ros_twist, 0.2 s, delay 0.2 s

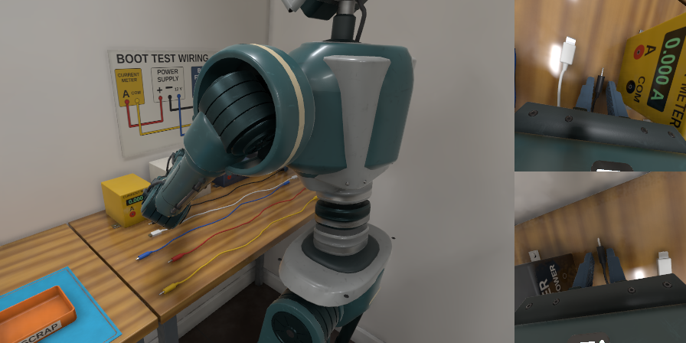R 513 -546 837, 12 -39 -91, -99 3 -14, 23. L 532 95 840, 25 37 -89, 96 -3 26, 22. Base. Camera -241 535 1359, 59 -71 -39, -75 -66 4

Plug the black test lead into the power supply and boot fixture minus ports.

right_twist: {linear: {x: -0.001, y: 0.006, z: -0.015}, angular: {x: 0.00, y: 0.00, z: 0.00}}
right_gripper: {position: 0.022}
left_twist: {linear: {x: 0.000, y: 0.000, z: 0.000}, angular: {x: 0.00, y: 0.00, z: 0.00}}
left_gripper: {position: 0.022}
cmd_vel: {linear: {x: 0.000, y: 0.000}, angular: {z: 0.00}}
